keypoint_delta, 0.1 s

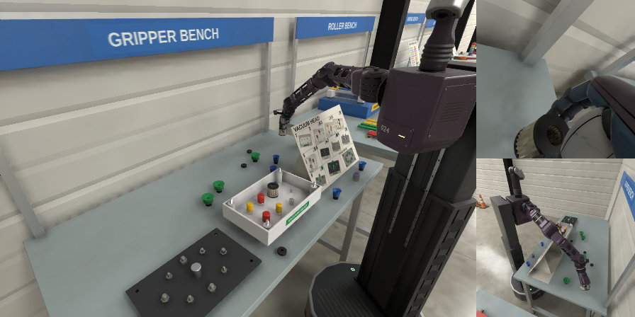R 250 561 1411, 0 100 -1, -3 1 100, 37, tips 13 12 105, 20 62 105, 6 62 105, -8 35 48, -18 34 43. Base. Camera 635, -1 47 88, 100 3 0

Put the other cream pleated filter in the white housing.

R472477462507500519493499487t501516498i499492499m500492498r499501499l500501500
